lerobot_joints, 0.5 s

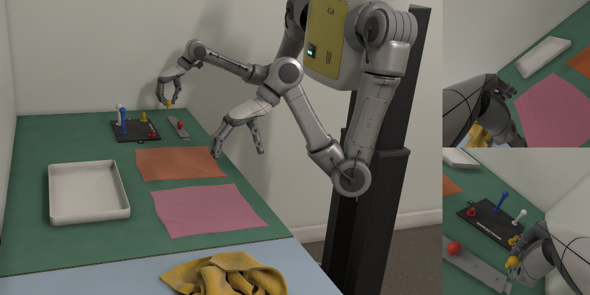R joints -9 36 23 111 45 -75 -8, 449 -585 886, 0 0 -100, 100 1 0, 17, tips 16 34 134, 26 67 136, 7 67 136, -11 60 131. L joints 6 6 -21 144 -8 -113 20, 444 198 990, 0 0 -100, -100 0 0, 104, tips 9 10 133, 25 -112 135, 6 -113 135, -11 -113 131. Torso joints 811. Base. Camera 881 1317 1477, -31 -88 -37, -95 31 5
{"right_j1.pos": -9.2, "right_j2.pos": 35.5, "right_j3.pos": 23.3, "right_j4.pos": 111.4, "right_j5.pos": 44.8, "right_j6.pos": -75.2, "right_j7.pos": -8.2, "right_grip.pos": 16, "right_thumb_x.pos": 15.9, "right_thumb_y.pos": 34.2, "right_thumb_z.pos": 133.9, "right_index_x.pos": 25.6, "right_index_y.pos": 67.1, "right_index_z.pos": 135.8, "right_middle_x.pos": 6.9, "right_middle_y.pos": 66.9, "right_middle_z.pos": 135.8, "right_ring_x.pos": -11.0, "right_ring_y.pos": 60.3, "right_ring_z.pos": 131.5, "left_j1.pos": 6.2, "left_j2.pos": 6.0, "left_j3.pos": -21.5, "left_j4.pos": 143.9, "left_j5.pos": -7.7, "left_j6.pos": -113.2, "left_j7.pos": 20.0, "left_grip.pos": 100, "left_thumb_x.pos": 8.8, "left_thumb_y.pos": 10.0, "left_thumb_z.pos": 133.1, "left_index_x.pos": 24.9, "left_index_y.pos": -112.4, "left_index_z.pos": 134.9, "left_middle_x.pos": 6.5, "left_middle_y.pos": -112.6, "left_middle_z.pos": 135.3, "left_ring_x.pos": -11.4, "left_ring_y.pos": -113.3, "left_ring_z.pos": 131.3, "t1.pos": 811.2, "forward.pos": 0.0, "left.pos": 0.0, "turn_left.pos": 0.0}

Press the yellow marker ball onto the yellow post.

{"right_j1.pos": 4.3, "right_j2.pos": 38.7, "right_j3.pos": 16.4, "right_j4.pos": 100.7, "right_j5.pos": 42.2, "right_j6.pos": -75.6, "right_j7.pos": -5.2, "right_grip.pos": 1, "right_thumb_x.pos": 18.9, "right_thumb_y.pos": 63.2, "right_thumb_z.pos": 121.9, "right_index_x.pos": 22.3, "right_index_y.pos": 48.0, "right_index_z.pos": 127.8, "right_middle_x.pos": 6.3, "right_middle_y.pos": 56.5, "right_middle_z.pos": 130.7, "right_ring_x.pos": -11.0, "right_ring_y.pos": 60.3, "right_ring_z.pos": 131.5, "left_j1.pos": 6.2, "left_j2.pos": 6.0, "left_j3.pos": -21.5, "left_j4.pos": 144.1, "left_j5.pos": -7.7, "left_j6.pos": -113.2, "left_j7.pos": 20.0, "left_grip.pos": 100, "left_thumb_x.pos": 8.8, "left_thumb_y.pos": 10.0, "left_thumb_z.pos": 133.1, "left_index_x.pos": 24.9, "left_index_y.pos": -112.4, "left_index_z.pos": 134.9, "left_middle_x.pos": 6.5, "left_middle_y.pos": -112.6, "left_middle_z.pos": 135.3, "left_ring_x.pos": -11.4, "left_ring_y.pos": -113.3, "left_ring_z.pos": 131.3, "t1.pos": 811.2, "forward.pos": 0.0, "left.pos": 0.0, "turn_left.pos": 0.0}
